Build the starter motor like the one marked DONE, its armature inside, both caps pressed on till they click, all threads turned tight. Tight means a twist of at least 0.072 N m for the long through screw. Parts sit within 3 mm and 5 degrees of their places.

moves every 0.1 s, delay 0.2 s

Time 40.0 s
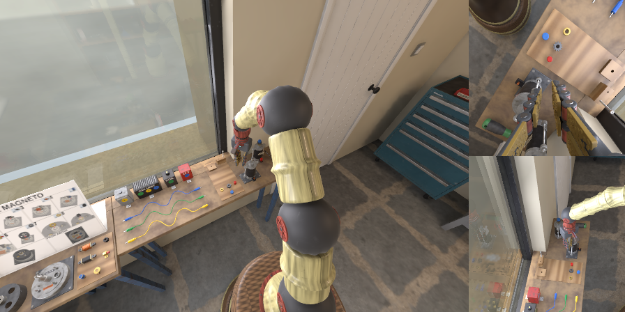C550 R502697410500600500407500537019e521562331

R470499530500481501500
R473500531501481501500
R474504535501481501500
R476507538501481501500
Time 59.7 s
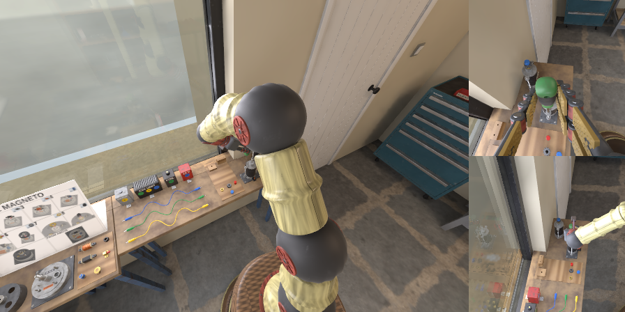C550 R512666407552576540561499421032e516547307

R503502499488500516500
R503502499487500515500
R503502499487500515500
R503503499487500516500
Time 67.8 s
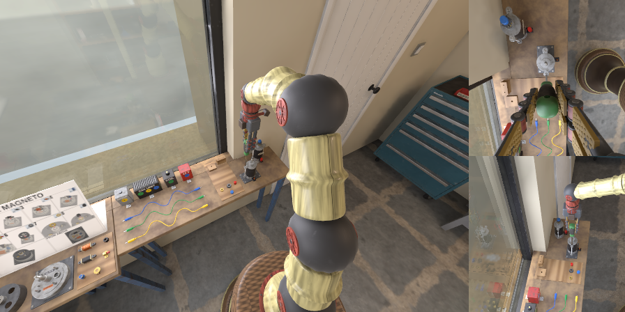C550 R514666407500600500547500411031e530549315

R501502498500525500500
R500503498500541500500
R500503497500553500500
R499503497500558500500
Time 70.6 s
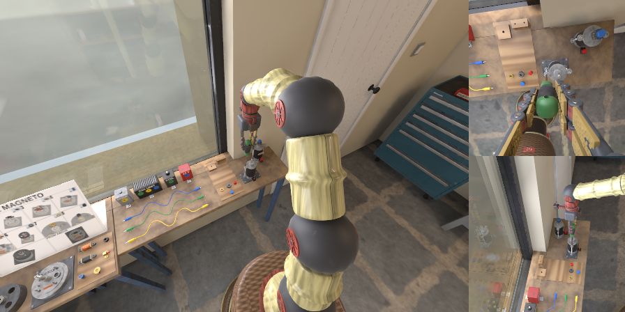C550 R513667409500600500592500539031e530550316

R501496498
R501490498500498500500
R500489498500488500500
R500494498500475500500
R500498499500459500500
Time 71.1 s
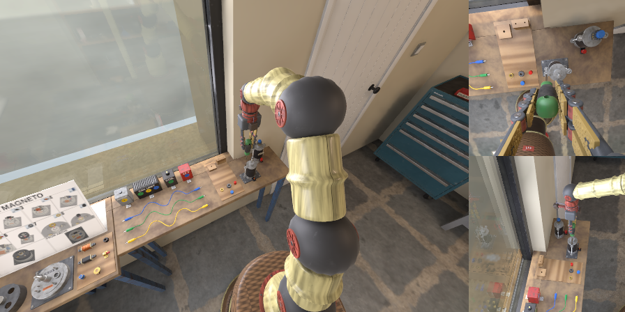C550 R513664408500600500589500545031e530549314

R500499499500447500500
R500498499500442501500
R500498498500441501500
R500498498500441500500
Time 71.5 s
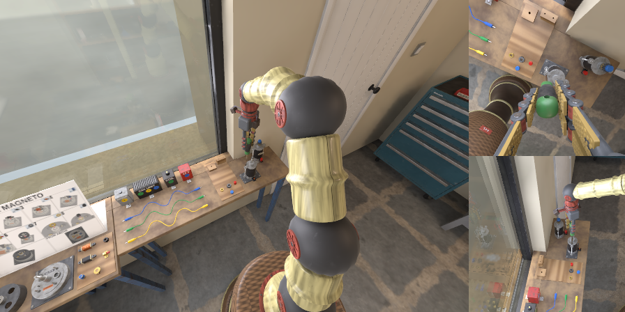C550 R513664408500600500538500592031e530549314

R500498497500441500500
R500498497500441500500
R501498498500441501500
R501498498500441501500
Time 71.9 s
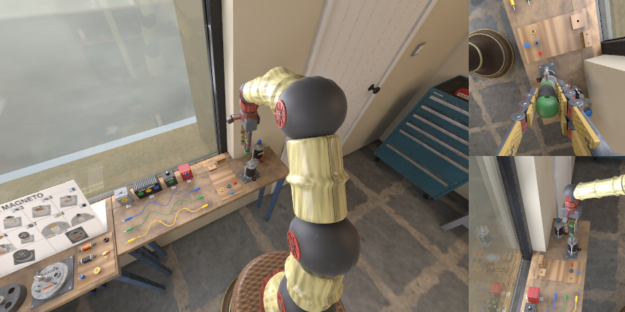C550 R513664407500600500455500589031e530549313

R502498498500440500500
R502498498500440500500
R502498498500441500500
R502498498500441500500
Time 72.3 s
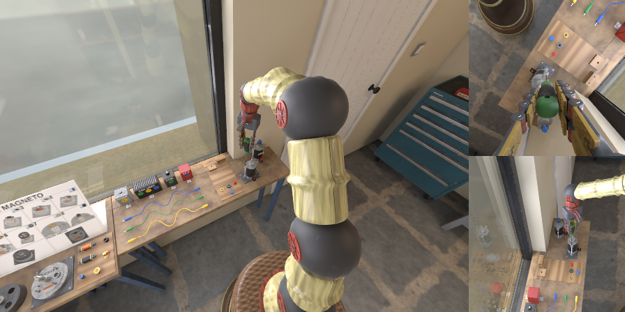C550 R513664407500600500403500522031e530549313

R502498498500440500500
R502498499500440500500
R503499499500441500500
R503499499500441500500
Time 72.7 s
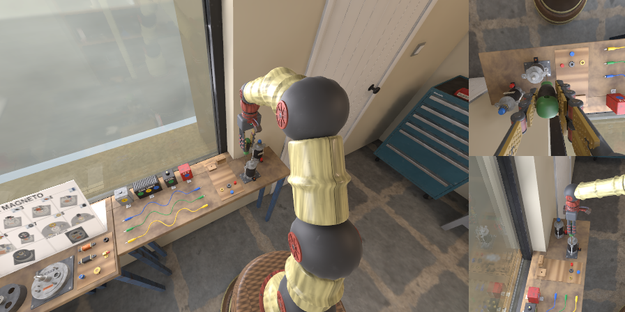C550 R513664407500600500420500440031e530549313

R502498500500440500500
R502498500500440500500
R502499500500443500500
R501498500500453501500
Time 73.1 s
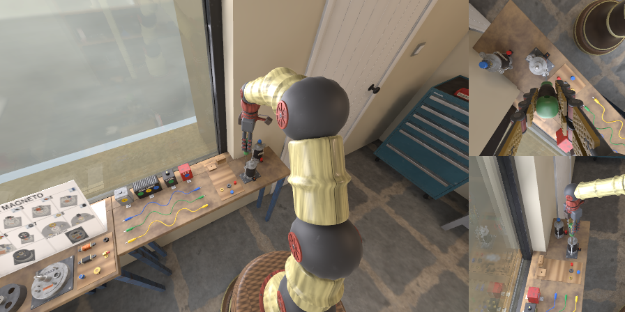C550 R514664407500600500495500400031e530549313

R501498500500466501500
R501498499500481500500
hold
hold
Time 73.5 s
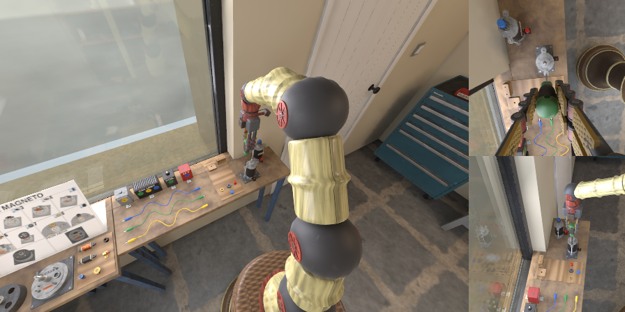C550 R514664407500600500546500411031e530549313

R501498499
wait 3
R502498499
hold
R502498499500499500500
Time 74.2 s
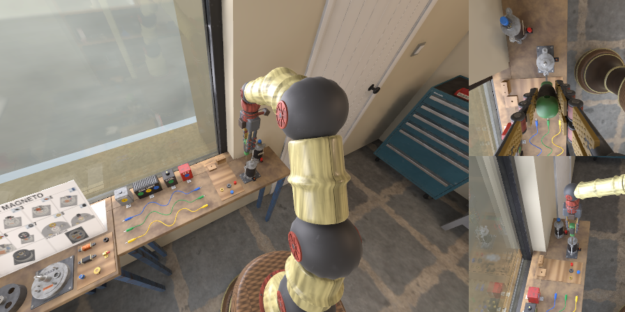C550 R514664407500600500546500411031e530549313

hold
hold
R500502500
R499505500
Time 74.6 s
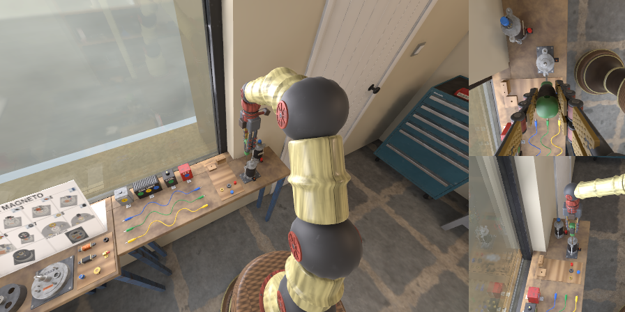C550 R514664407500600499547499412031e530549314

R499506500
R500505499501502500500
R501503498500512500500
R501502498500525501500
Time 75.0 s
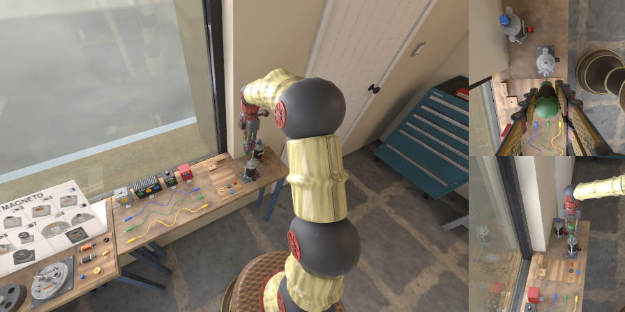C550 R514667408500600500546499411031e530550315

R501503498500541500500
R500503497500553500500
R500503497500559500500
R500503497500560500500
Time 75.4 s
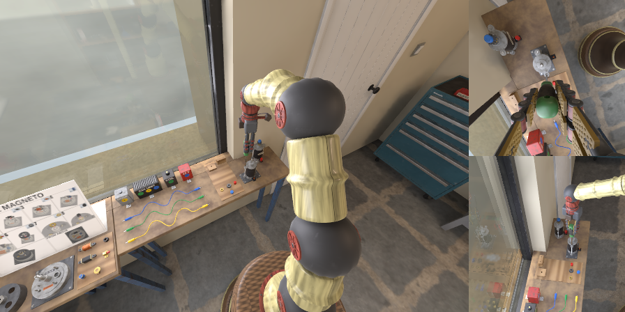C550 R514667408500600500493500400031e530550315

R500503497500560500500
R500503498500560500500
R500503498500560500500
R500503498500560500500
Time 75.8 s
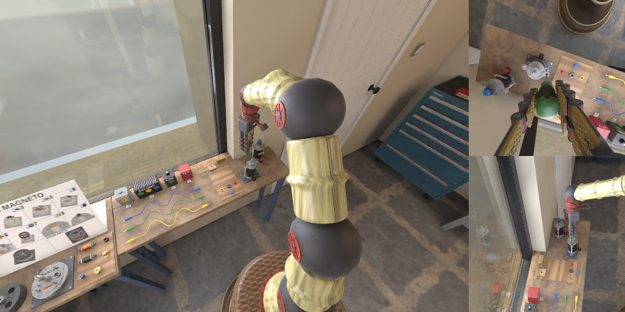C550 R513667408500600500419500441031e530550315

R500503498500560500500
R501503498500560501500
R501503499500560501500
R500503499500561500500
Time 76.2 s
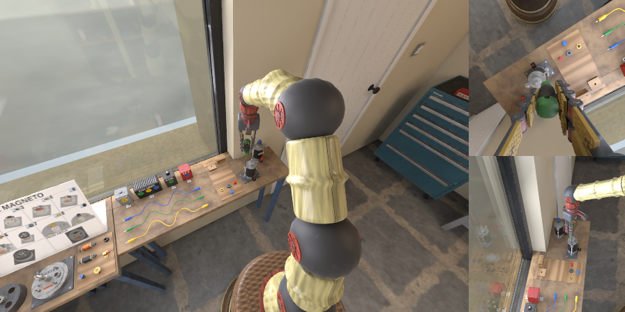C550 R513667408500600500403500524031e530550315

R500503499500561500500
R501503499501560500500
R501503499501560500500
R502503500501560500500
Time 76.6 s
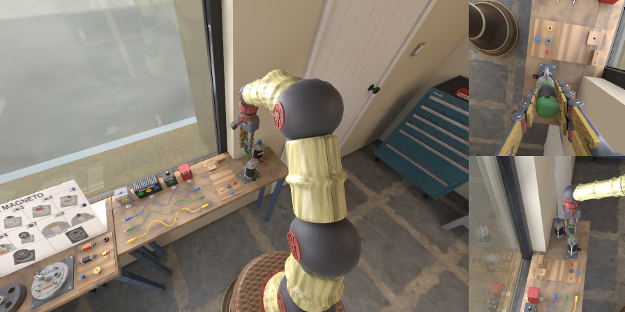C550 R513667408500600500456500590031e529551315

R502503500501560500500
R502503500501560500500
R502503499501560500500
R503503499501558500500
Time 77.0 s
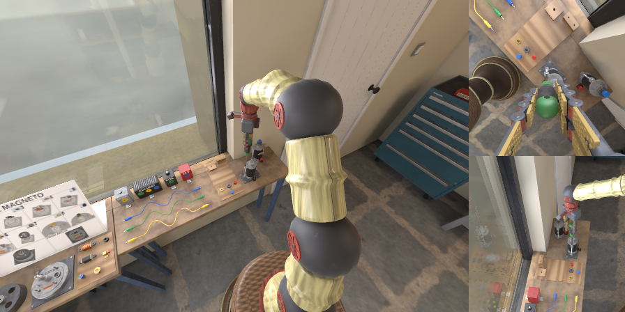C550 R513667409500600499540500591031e529551316

R503503499501548500500
R502503499501535500500
R502503499501520499500
hold
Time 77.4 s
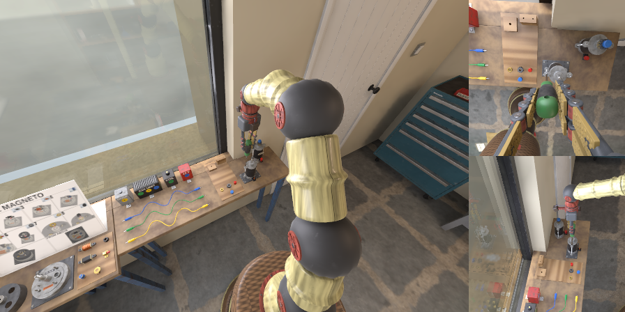C550 R513667409500600500589500545031e530551316

hold
R502503498
R502502498
R502496498
R502491498500498500500
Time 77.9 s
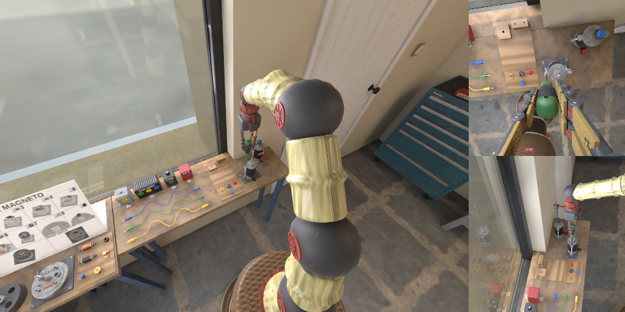C550 R513667409500600500592500539031e530551316

R501490499500488500500
R500494498500475500500
R500497498500459500500
R500498498500447500500
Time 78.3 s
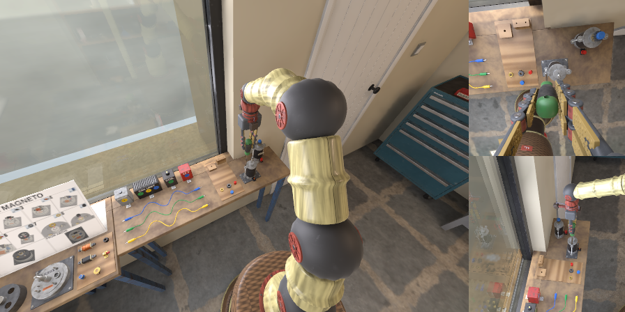C550 R514665408500600500587500550031e530550314

R500498499500442500500
R500499498500441500500
R500498498500441501500
R500498498500441501500
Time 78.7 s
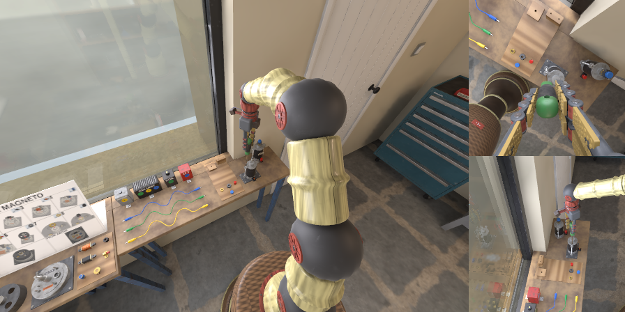C550 R513665408501600500528500596031e530550314

R500498498500441500500
R501498497500441500500
R501498497500441500500
R502498498500440500500
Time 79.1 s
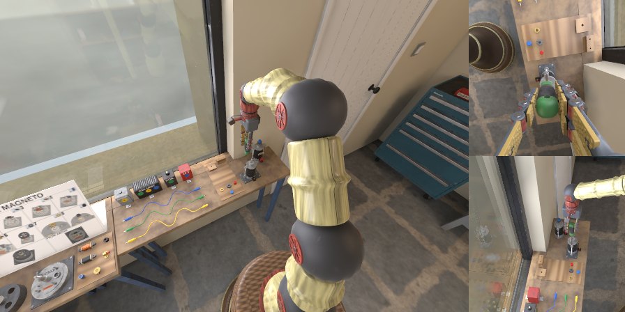C550 R513665407500600500445500584031e530550313

R502498498500440500500
R502498498500441500500
R502498498500441500500
R502499499500440500500
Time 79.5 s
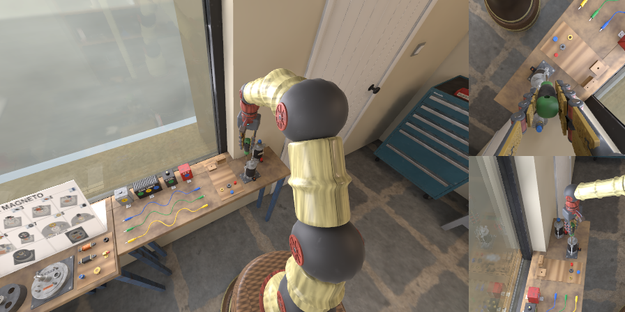C550 R513665407500600500401500512031e530549313

R502498499499440500500
R502498499500441500500
R502498500500441500500
R503498499500441500500
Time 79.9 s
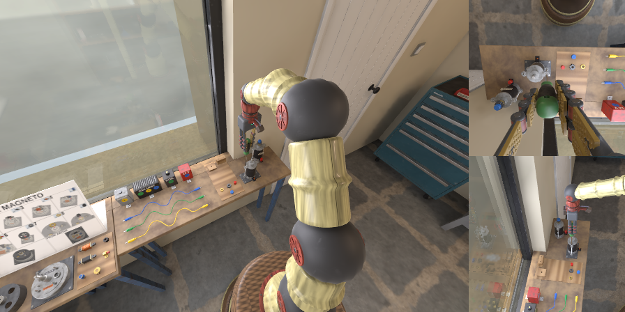C550 R513665407500600500427500431031e530550313

R502498500500440500500
R502498500500442501500
R501498500500453500500
R501499500500466500500
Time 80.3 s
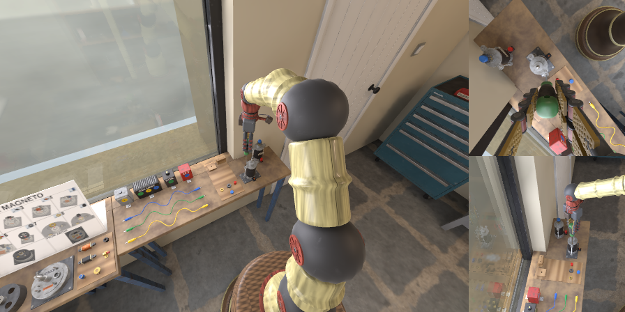C550 R514665407500600500506500400031e530550313

R501498499500481500500
R501498499
hold
hold
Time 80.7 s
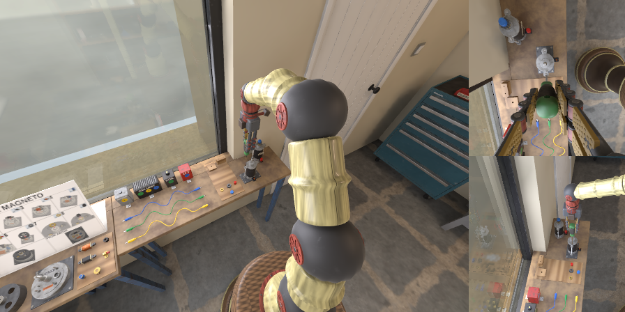C550 R514665407500600500546499411031e530550313

R500501500
R500505500
R500507500
R500505499500501501500
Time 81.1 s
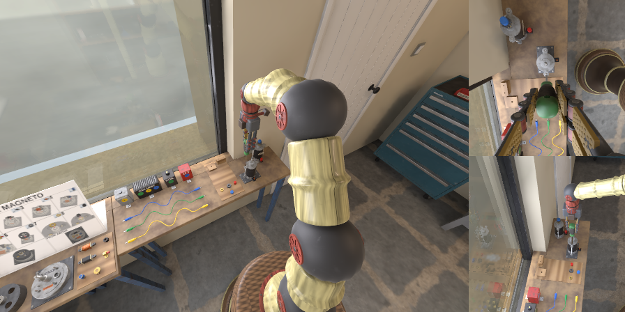C550 R514666408500600499546499411031e530551314

R501503498500511500500
R501503498501525500500
R501503498500541500500
R501503498500553500500
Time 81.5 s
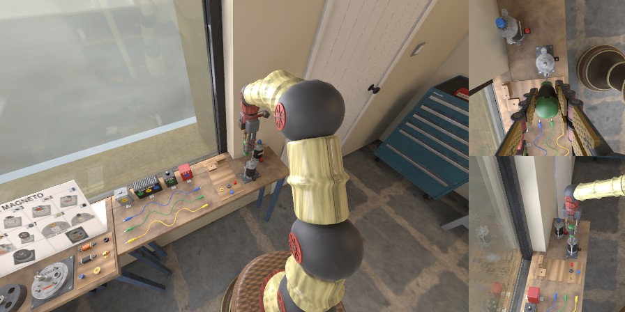C550 R514667408500600500530500405031e530551315

R500503497500559500500
R500503497500560500500
R500503497500560500500
R500503497500560500500
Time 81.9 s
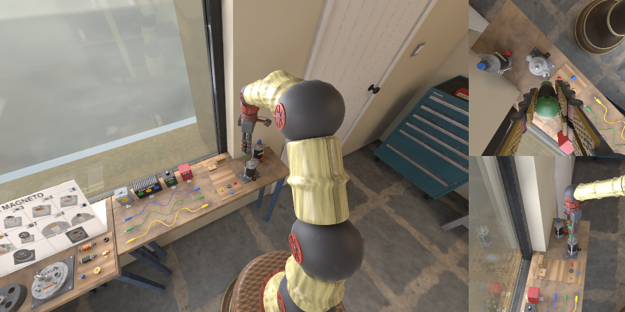C550 R513667408500600500452500412031e530551315

R500503498500561500500
R500503498500561500500
R500503498500560501500
R500503498500560500500
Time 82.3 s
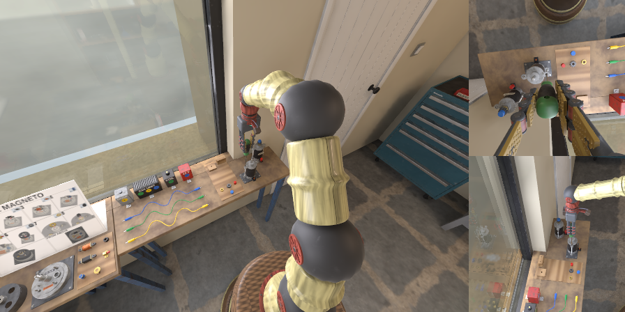C550 R513667408500600500402500481031e530551315

R500503499500560500500
R501503499500560500500
R501503499501560501500
R501503499501561501500
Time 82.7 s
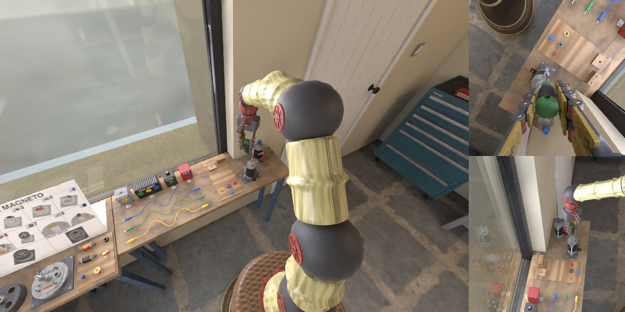C550 R513667408501600500422501562031e529551315

R501503499501561500500
R501503500500560500500
R502503500501560500500
R502503499501560500500
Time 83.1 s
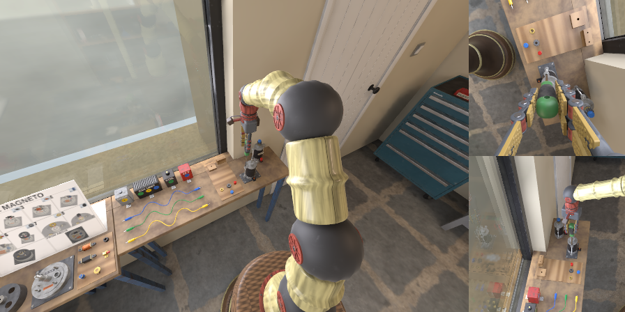C550 R513667408501600500498500600031e529552316

R502503499501560500500
R502503499501558500500
R502503499501548500500
R502503499501535500500
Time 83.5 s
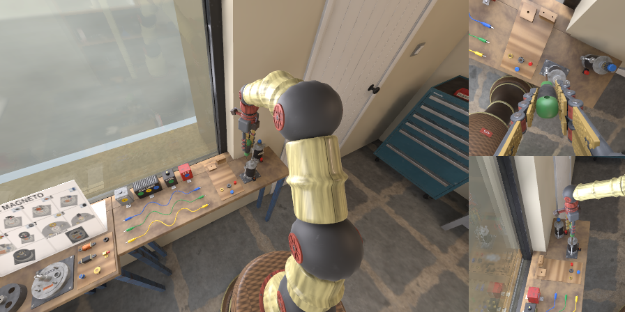C550 R513667409500600499574500567031e529552316

R502503498501520500500
Re498500506
hold
hold
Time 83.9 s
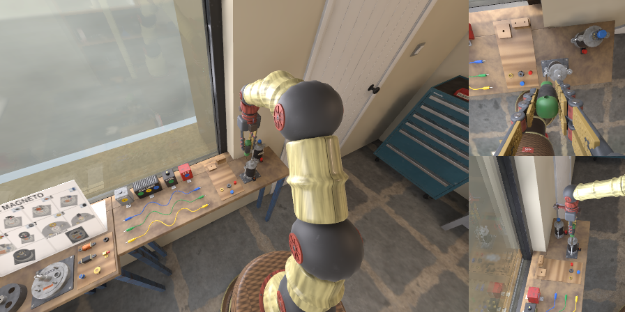C550 R513667409500600500592500539031e530551316

R501497499
R501491498500498500500
R501490498500488500500
R501493498500475500500
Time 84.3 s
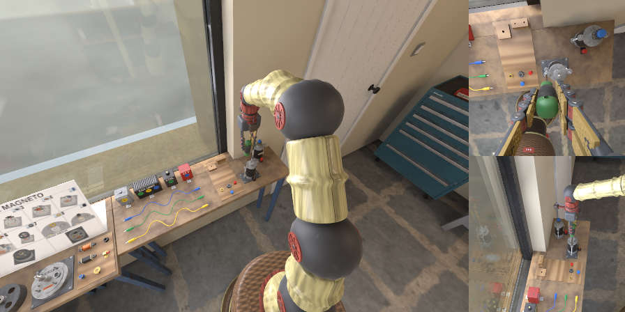C550 R513666408500600500592500540031e530551314

R501498498500460500500
R500498499500448500500
R499498499500442500500
R499498499500441501500
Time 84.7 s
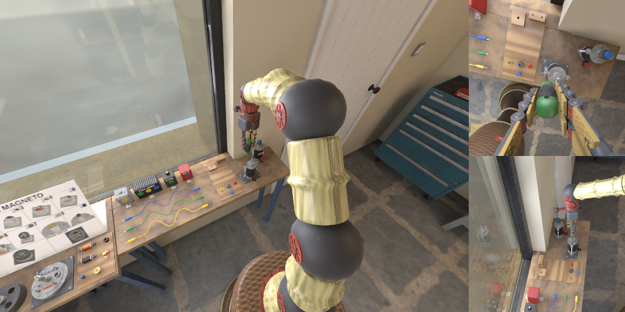C550 R513665408501600500558500582031e530550314

R500498498500441501500
R501498498500441500500
R501498498500440500500
R501498498500440500500
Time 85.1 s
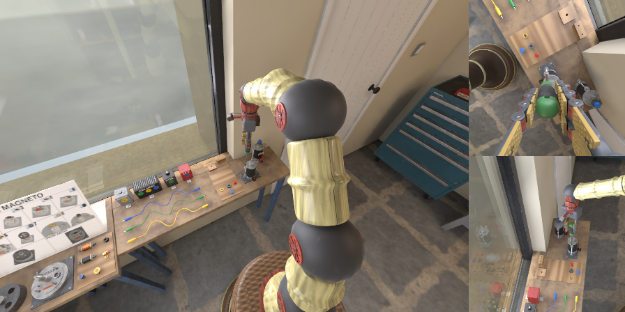C550 R513665407500600500475500597031e530550313

R501498498500441500500
R501498498500441500500
R502499498499441500500
R502499498499440500500
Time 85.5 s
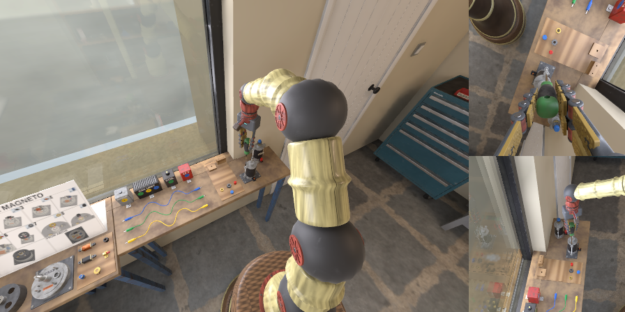C550 R513665407500600501410500543031e530550313

R502499498500440500500
R502498498500441501500
R502497498500441501500
R502498499500440500500
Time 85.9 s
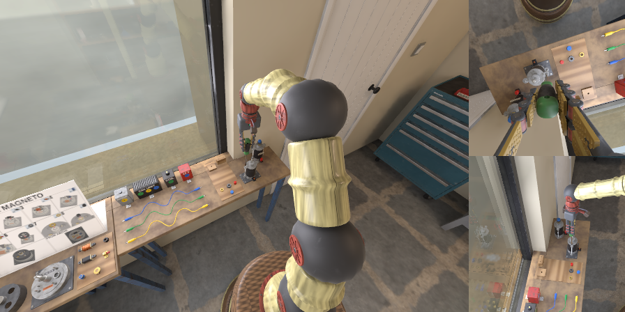C550 R513665407500600500409500459031e530550313

R502499500500440500500
R502499500500441500500
R502498500500441500500
R502498499500443500500
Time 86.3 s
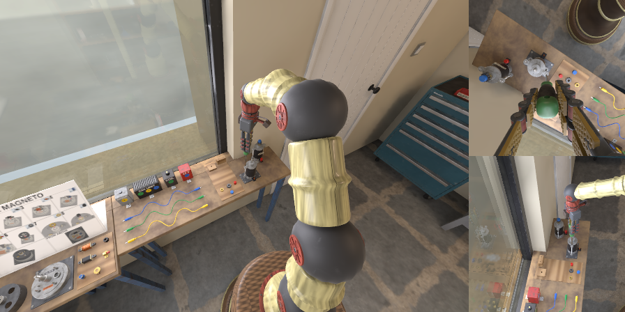C550 R514665407500600499473499404031e530550313

R502498499500452500500
R501498499500465501500
R501498499500481501500
hold
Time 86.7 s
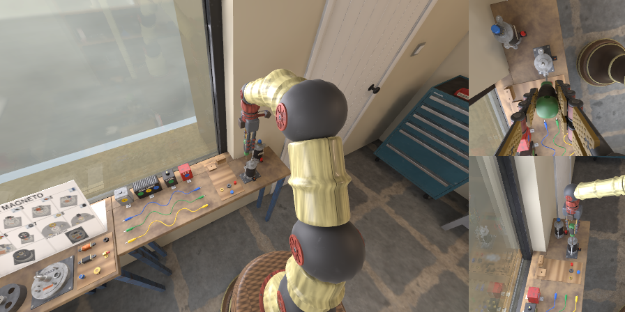C550 R514665407500600499541499409031e530550313

hold
hold
R501501500
R500504501
R500506501
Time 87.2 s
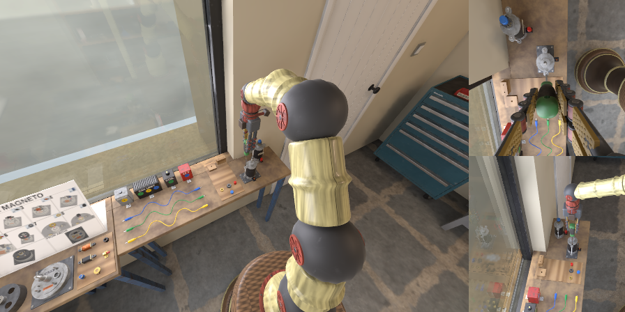C550 R514665407500600499546500411031e530550314

R501506500501502500500
R501504499501512500500
R501503498501525500500
R500504498500540500500
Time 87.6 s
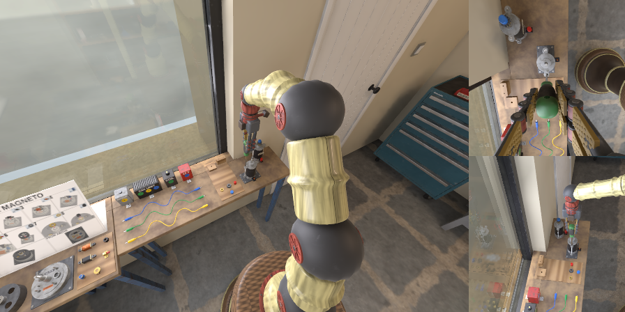C550 R514667408500600499544500410031e530551315

R500504498500553500500
R500504498500559500500
R500504497501560500500
R500504497501560500500
